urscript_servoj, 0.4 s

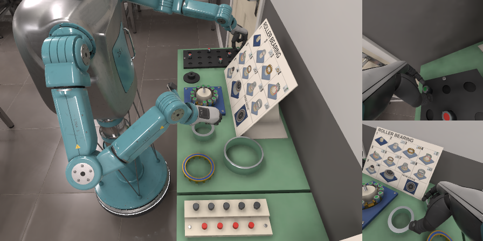R joints 6 42 -5 129 46 -72 41, 419 -225 976, 0 42 -91, 100 0 0, 42, tips 15 7 124, 15 86 125, 7 44 74. L joints 56 35 -53 64 27 -64 58, 630 361 886, 0 -1 -100, -87 -50 1, 18, tips 15 -24 124, 15 -70 125, 6 -43 74. Torso joints 365. Base. Camera 357 -808 1637, -3 67 -75, 100 0 -4
servoj([0.1089, 0.7406, -0.0927, 2.2582, 0.8108, -1.2609, 0.7085]) # right
rq_move(142) # right
set_thumb([0.015, 0.007, 0.124]) # right
set_index([0.015, 0.086, 0.125]) # right
set_middle([0.007, 0.044, 0.074]) # right
servoj([0.9763, 0.6092, -0.9243, 1.1191, 0.4660, -1.1195, 1.0135]) # left
rq_move(207) # left
set_thumb([0.015, -0.024, 0.124]) # left
set_index([0.015, -0.070, 0.125]) # left
set_middle([0.006, -0.043, 0.074]) # left
set_torso([0.365])
set_base([0.000, 0.000, 0.0000])

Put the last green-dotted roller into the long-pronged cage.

rq_move(143) # right
servoj([0.9751, 0.6093, -0.9245, 1.1187, 0.4640, -1.1177, 1.0151]) # left
rq_move(221) # left
set_thumb([0.015, -0.028, 0.124]) # left
set_index([0.015, -0.067, 0.125]) # left
set_middle([0.006, -0.044, 0.074]) # left
